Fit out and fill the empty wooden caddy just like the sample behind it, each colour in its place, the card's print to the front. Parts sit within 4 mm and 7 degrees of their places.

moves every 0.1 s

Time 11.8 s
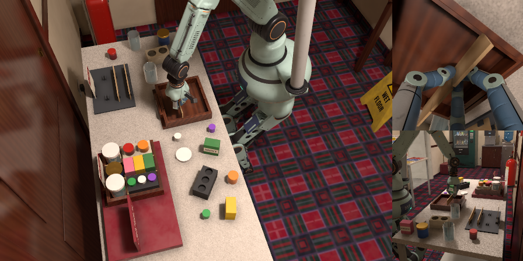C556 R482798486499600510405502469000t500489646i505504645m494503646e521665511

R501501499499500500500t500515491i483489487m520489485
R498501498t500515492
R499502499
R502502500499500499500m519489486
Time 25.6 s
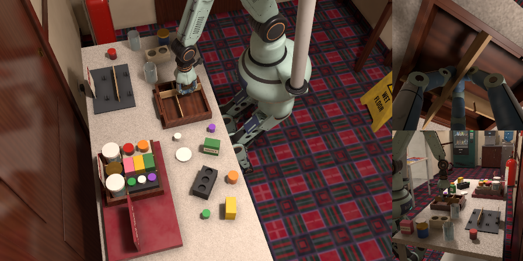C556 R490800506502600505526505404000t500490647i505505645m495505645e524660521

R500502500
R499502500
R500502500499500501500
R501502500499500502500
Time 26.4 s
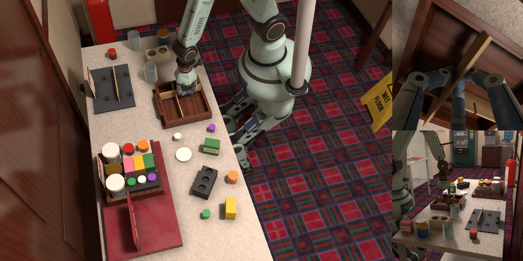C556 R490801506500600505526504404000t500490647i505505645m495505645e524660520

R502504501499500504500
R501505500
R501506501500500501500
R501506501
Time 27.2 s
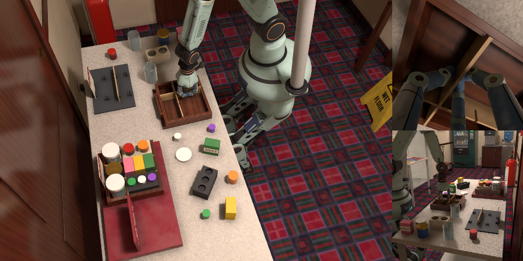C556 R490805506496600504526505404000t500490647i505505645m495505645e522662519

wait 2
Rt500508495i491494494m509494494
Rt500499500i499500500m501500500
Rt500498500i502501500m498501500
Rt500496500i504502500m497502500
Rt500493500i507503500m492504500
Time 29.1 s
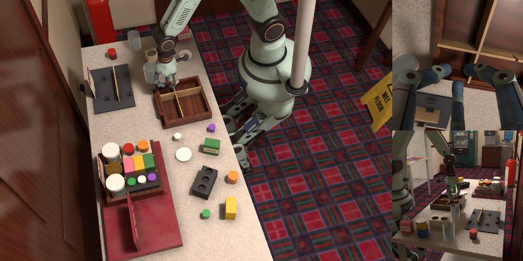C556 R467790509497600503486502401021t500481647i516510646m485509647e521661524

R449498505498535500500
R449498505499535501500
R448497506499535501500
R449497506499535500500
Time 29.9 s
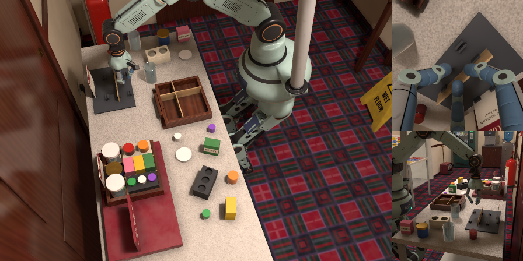C556 R422788514501600500406501465021t500481647i516510646m485509647e496685526

R466509504500516501500
R479513503500507501500
R492513501
R499508500
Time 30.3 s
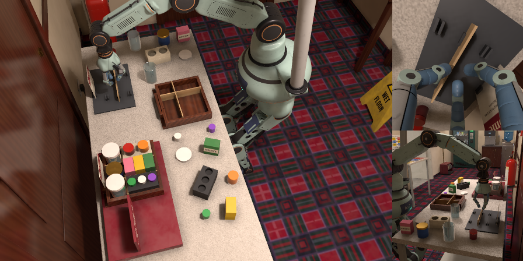C556 R411793516501600500402501480021t500481647i516510646m485509647e490695527

R500503499500500501500
hold
R500500500
hold
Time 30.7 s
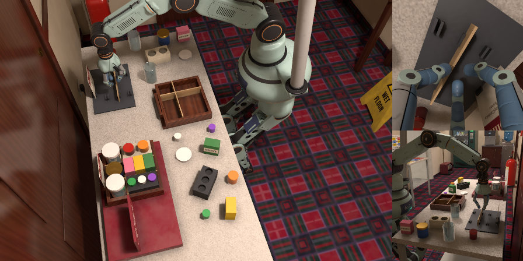C556 R411794516500600500402500480021t500481647i516510646m485509647e490695527

R501505500t500496500i504502501m495502500
R501513499500498500500
R501519499i504502500m496502500
R501523500500499500500
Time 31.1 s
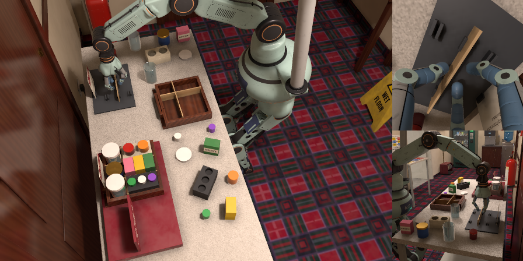C556 R412800515500600500402500478029t500477647i519512647m480511647e489697526

R501521500
R501515500
R501507500
R501503500
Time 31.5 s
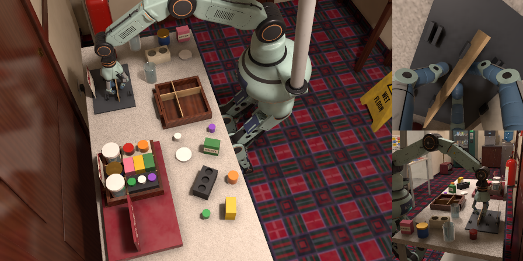C556 R412805516500600500402500478030t500477647i520512646m480511647e487700526

R500501500
hold
hold
Rt500505500i496498500m505498500
hold
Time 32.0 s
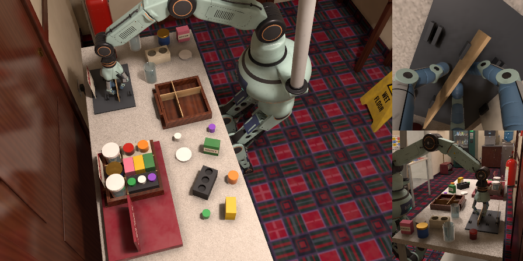C556 R412805516500600500402500478029t500478647i520512646m481511647e487700526

Rt500505500i496498500m505497500
Rt500505500i496497500m505497500
Rt500505500i496497500m505497500
Rt500505500i496497500m505497500
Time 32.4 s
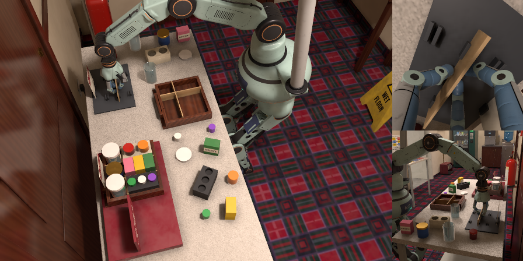C556 R412805516500600500402500478016t500485647i515509647m487508647e487700526

Rt500505500i496498500m505497500
Rt500505500i496498500m505497500
Rt500501500i496498500m505497499
Ri496497500m506496499
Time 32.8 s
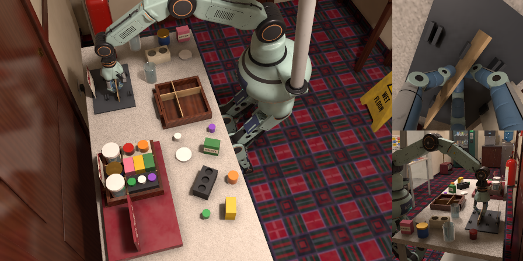C556 R412805516500600500402500478007t500489648i511506647m491506648e487700526

Ri495497500
Ri495497500
Ri495497500
Rt500508496i493496495m509494494
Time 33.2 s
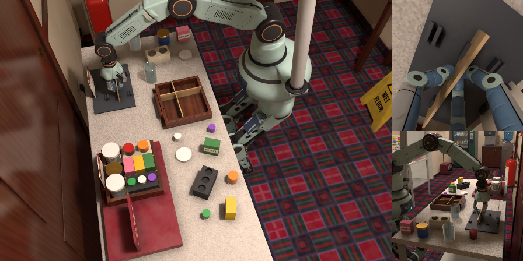C556 R412805515500600500402500478003t500487648i507504648m493504648e487700526

Rt500514493i486492489m516490489
R500497500t500519490i480488484m522487483
R500490500
R503481499500499500500t500517491i481489486
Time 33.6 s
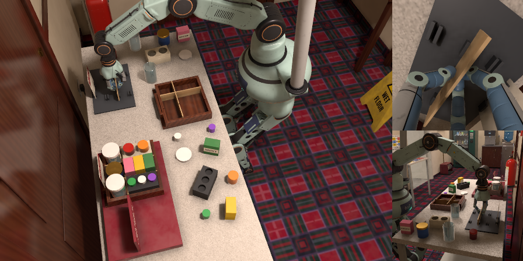C556 R412803515500600500403500478000t500489647i506504646m495504647e488699526

R507470498500497500500t500516491
R519465494500490500500
R537468489500480501500
R552476485501472502500
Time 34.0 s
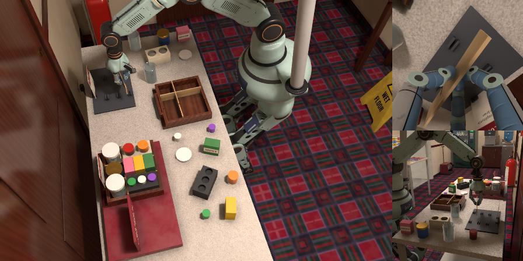C556 R421790513499600500407499462000t500489647i506504646m495504647e496685525

R558487483502468502500
R560495483502466501500
R559497483502466501500
R560497482502466501500
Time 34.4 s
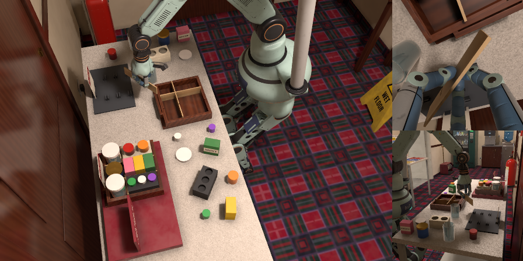C556 R450786504494600501442497418000t500489647i506504646m495504647e513668523

R560497482503466501500
R560497482503465501500
R560497482503465501500
R560498482503466501500
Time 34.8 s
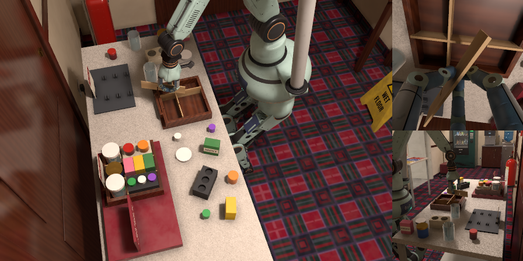C556 R476785495490600502492501400000t500489647i506504646m495504647e528657522

R559498483504468501500
R550505486503475501500
R533518490501485500500
R516523494501493499500
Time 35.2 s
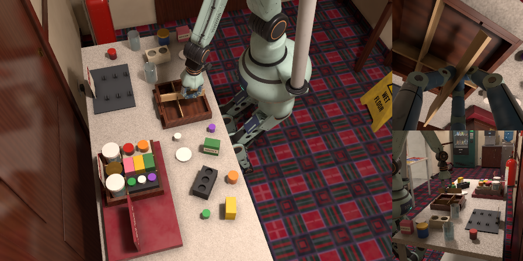C556 R494790490488599502524505403000t500489647i506504646m495504647e537654520

R505518498500497499500
R501510500
hold
hold
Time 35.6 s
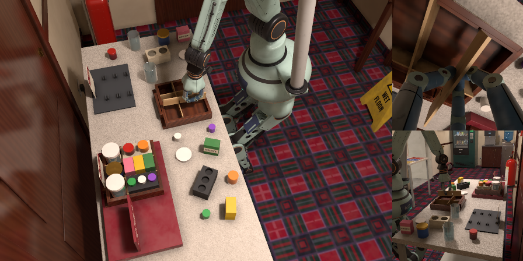C556 R495794490489599502525505403000t500489647i506504646m495504647e533656517

hold
R499500501498501502500
R499500502497501503500
R499502503
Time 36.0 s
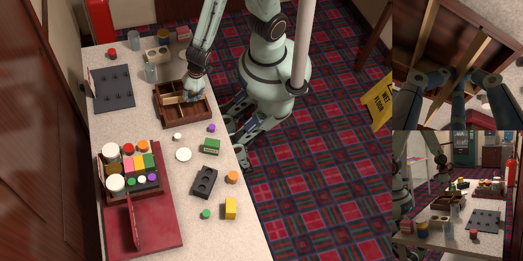C556 R495794490486599499524503403000t500489647i506504646m495504647e534655518

R499504503
R500504499
R502503496
R501502499
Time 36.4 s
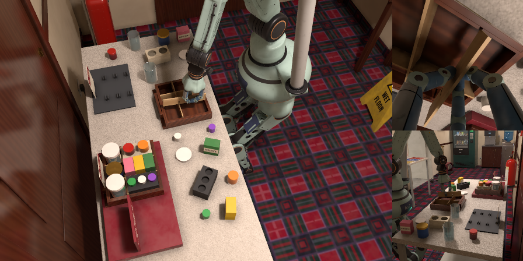C556 R495795490486599499524503403000t500489647i506504646m495504647e533656517

R499502503
R499501501
R501501497
R501502499
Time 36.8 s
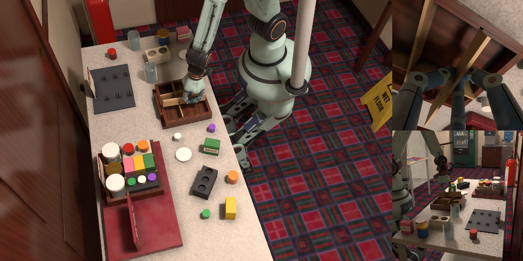C556 R495796490486599499524503403000t500489647i506504646m495504647e532657517

R499502503
R500502501
R501502498500500499500
R501502499500500498500
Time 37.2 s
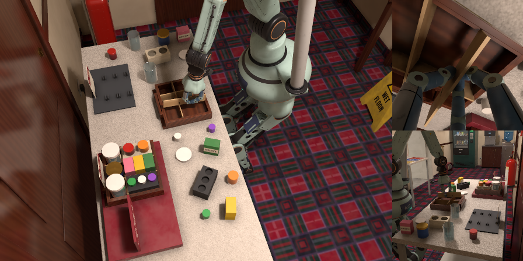C556 R495797490487599499524503403000t500489647i506504646m495504647e532657516

R499503502500500497500
R500503501501500497500
R501503497501500497500
R501502498501500497500
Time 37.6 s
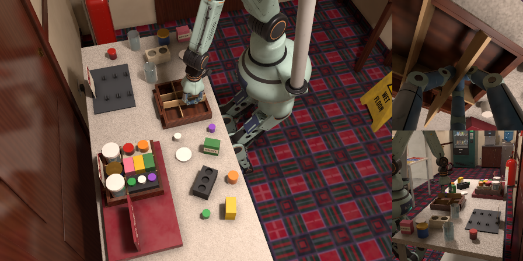C556 R495798490491600500524503403000t500489647i506504646m495504647e530658516

R500501501
R500501503500500499500
R500501503500500499500
R500501501
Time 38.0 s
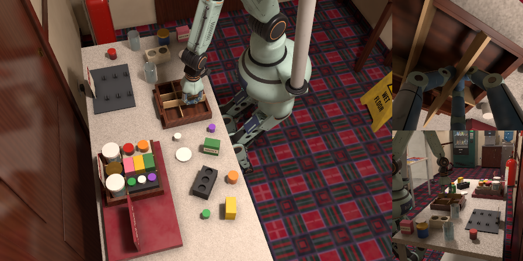C556 R495798490493600501524502403000t500490646i506504646m495504647e529659516

R501501499501500499500
R501501498
R501501498
R501500499500500499500
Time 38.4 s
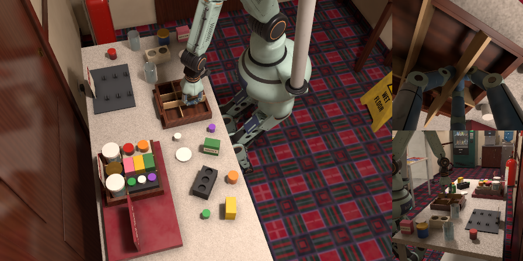C556 R495799490494600501524503403000t500489647i506504646m495504647e529659515

R500500501
R500500503500500499500
R500500503
R500501501501500499500
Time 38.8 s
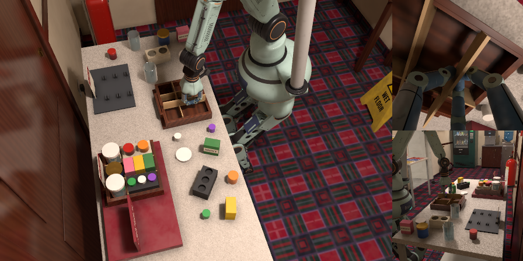C556 R495799490495600501525503403000t500490646i506504646m495504647e528659515

R500502499501500498500
R500502499501500497500
R500502500
R500502500500500498500
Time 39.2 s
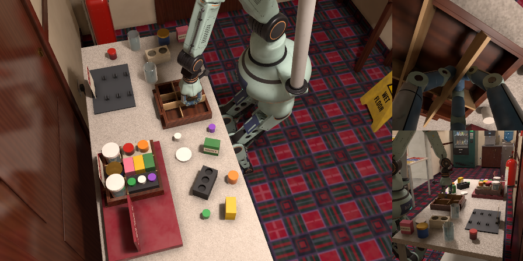C556 R495800490499600503525503403000t500489647i506504646m495504647e527660514

R500502500
R499502500
R499502500500500501500
R500501499500500502500m520487485
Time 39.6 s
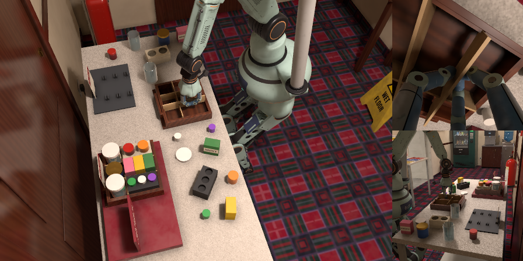C556 R494800490499600503525503403000t500489647i506504646m495504647e526661514

R501501500499500502500i482489486
R501501500
R500500500500500501500
R500500500
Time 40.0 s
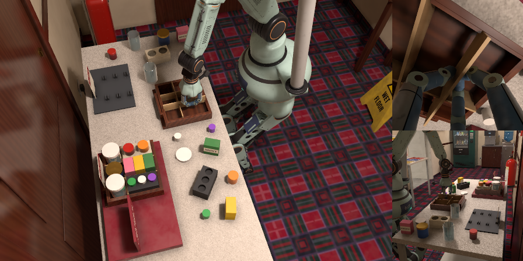C556 R495801490497600502525503403000t500489647i506504646m495504647e526661514

hold
hold
R500502500
R500504500501500500500
R500506500
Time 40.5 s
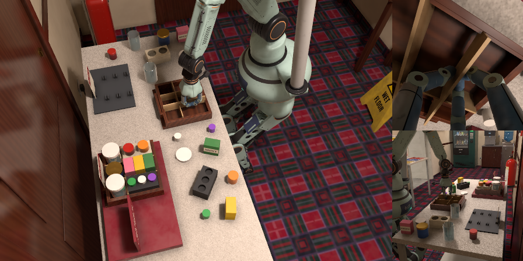C556 R495802490497600503525503403000t500489647i506504646m495504647e526661513

R501506500
R501506501
R500505501
R500504500
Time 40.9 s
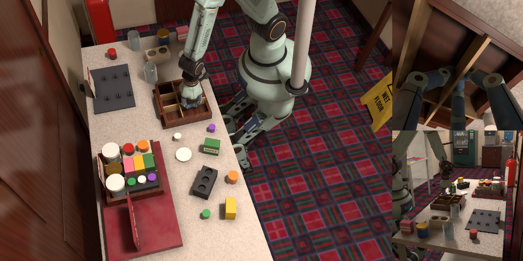C556 R495804490497600503525504403000t500489647i506504646m495504647e524663512

hold
R500501500
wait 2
Rt500512493i486491490m516490489
Rt500504498i495497497m506496497
Rt500499500i501500500m499500500
Rt500497500i503502500m497502500
Rt500495500i504502500m495502500
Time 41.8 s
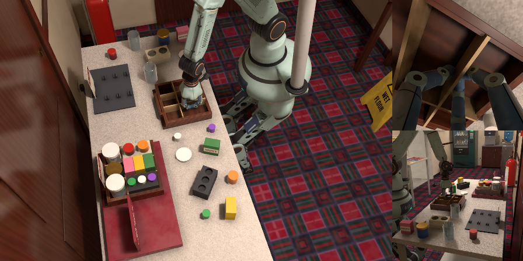C556 R495805490497600503525504403004t500487647i508505646m494505647e524663512

Rt500491500i507504500m490505500
Rt500494500i507504501m490505500
Rt500498500m493503500
Ri503501500
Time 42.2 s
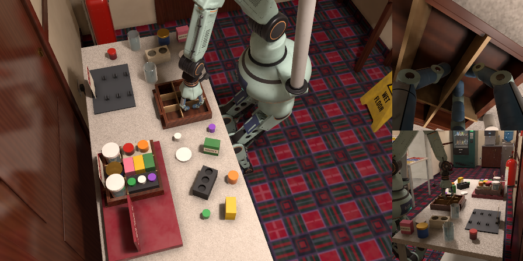C556 R495805490497600503525504403021t500480647i514509647m485510647e523663512

hold
R500499500
R500492500
R500482499
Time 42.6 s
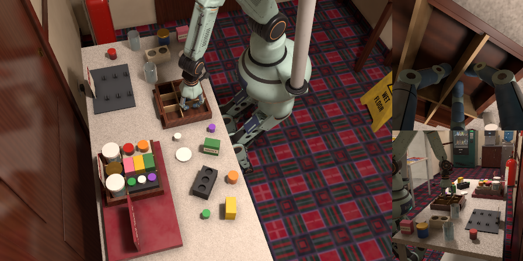C556 R495802490497600503525504403021t500481647i516509646m484510647e524662512

R501467494
R503457485500498500500
R507466466500492500500
R511484448500486499500
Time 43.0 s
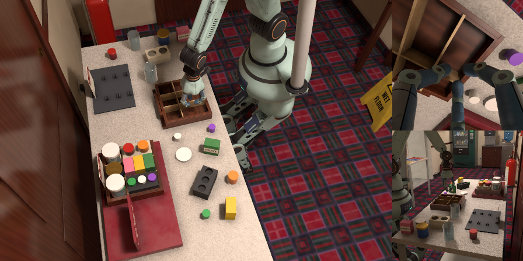C556 R497788479496600503532504405021t500481647i516509646m484510647e534656516

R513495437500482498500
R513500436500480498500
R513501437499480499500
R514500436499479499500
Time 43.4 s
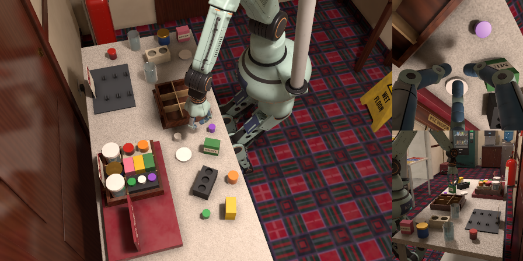C556 R501787452497600502558503419021t500481647i516509646m484510647e534661503

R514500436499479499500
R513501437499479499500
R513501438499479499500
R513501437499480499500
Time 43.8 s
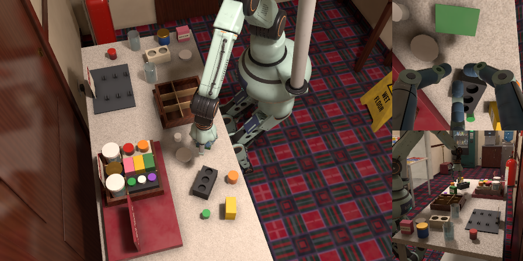C556 R506787427498600502579502438021t500481647i516509646m484510647e534670488

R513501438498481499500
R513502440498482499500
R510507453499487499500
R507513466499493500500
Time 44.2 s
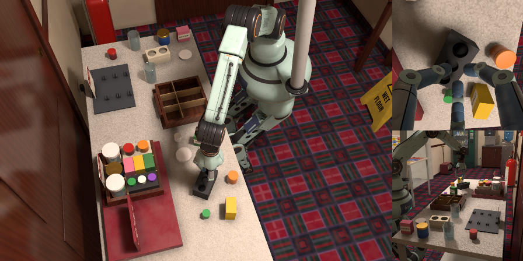C556 R511788402500600501592501460021t500481647i516509646m484510647e536683473

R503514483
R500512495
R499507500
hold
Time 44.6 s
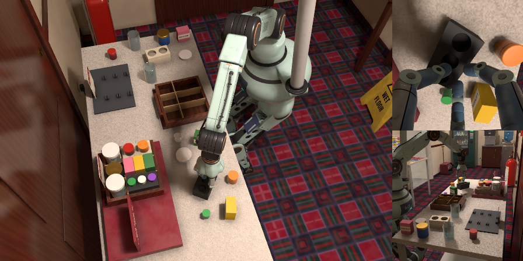C556 R511793398499600500593501462021t500481647i516509646m484510647e536688469

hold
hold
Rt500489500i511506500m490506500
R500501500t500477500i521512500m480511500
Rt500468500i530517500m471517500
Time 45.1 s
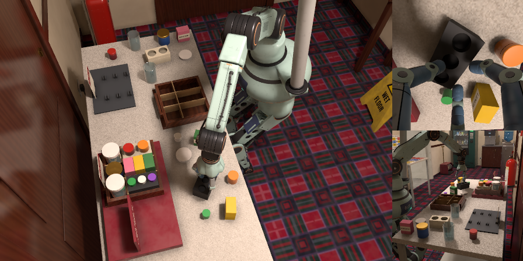C556 R511793398499600500592501462049t500466647i528516647m472516647e536688469

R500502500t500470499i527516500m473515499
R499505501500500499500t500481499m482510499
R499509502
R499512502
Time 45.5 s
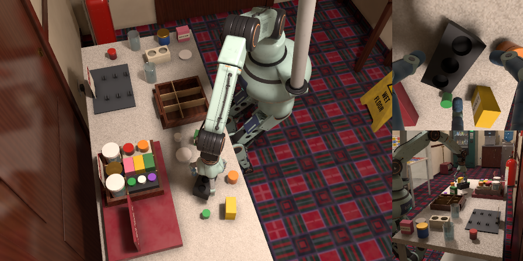C556 R511796398500600500592500462098t500443646i550529647m451528646e535689469

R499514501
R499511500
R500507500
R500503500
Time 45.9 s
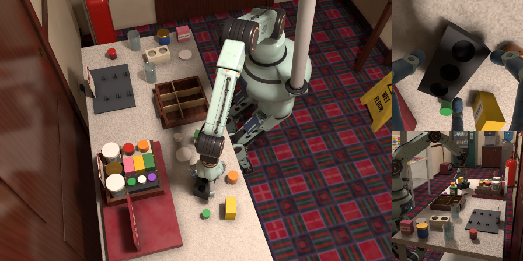C556 R511800399500600500592500462099t500442646i550529646m450529646e535691468

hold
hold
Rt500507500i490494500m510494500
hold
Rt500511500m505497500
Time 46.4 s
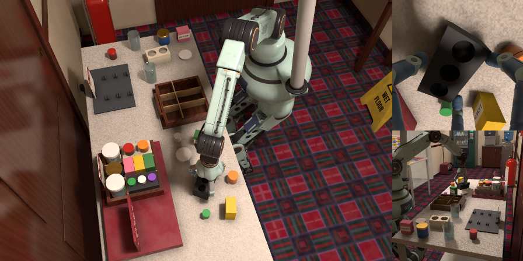C556 R511800399500600500592500462087t500447646i544525647m456525646e535691468

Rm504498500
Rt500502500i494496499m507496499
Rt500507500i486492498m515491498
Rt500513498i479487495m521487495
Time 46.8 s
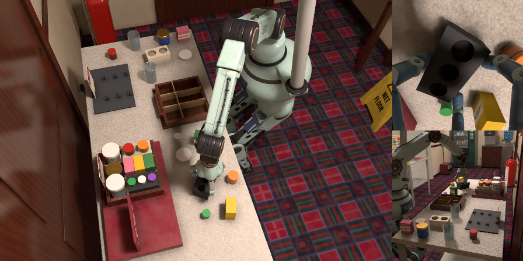C556 R511800399500600500592500462076t500450647i538523646m462522646e535691468

Rt500515498i483489496m516489496
R500494500i491490498m509490498
R500483500t500512499i502493501m499493501
R500477500t500509499i505494501m495494501
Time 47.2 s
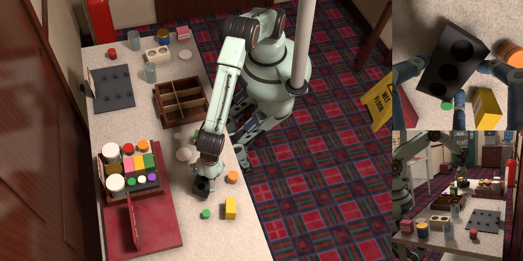C556 R511796398500600500592500462065t500450647i529521646m471521646e535689469

R500478501t500507500i505495501m495495501
R500484500t500506499i505496500m495496500
R500493500t500505499i506498500m495498500
hold
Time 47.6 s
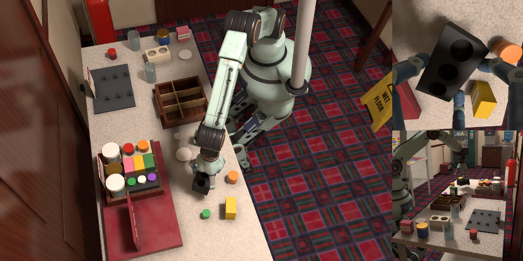C556 R511790399500600500592500462069t500449646i532521646m468521646e536686470

Rt500505500i505499501m496499501
Rt500504500
R500494501500501500500
R500484502i502498500m498498500
